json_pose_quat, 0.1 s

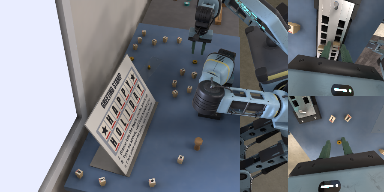R 406 -206 127, 0 0 -100, 99 -10 0, 35. L 309 3 42, 0 0 -100, -99 12 0, 32. Base. Camera 563 1089 1033, 6 -72 -69, -99 -10 2
{"right": {"position": [0.406, -0.206, 0.127], "rotation": [0.001, -0.742, -0.671, 0.000], "gripper": 0.035}, "left": {"position": [0.309, 0.003, 0.042], "rotation": [0.001, 0.664, -0.748, -0.001], "gripper": 0.032}, "base": [0.000, 0.000, 0.000]}

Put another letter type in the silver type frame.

{"right": {"position": [0.407, -0.194, 0.128], "rotation": [0.001, -0.687, -0.727, 0.000], "gripper": 0.036}, "left": {"position": [0.309, 0.004, 0.067], "rotation": [0.001, 0.664, -0.748, 0.000]}}
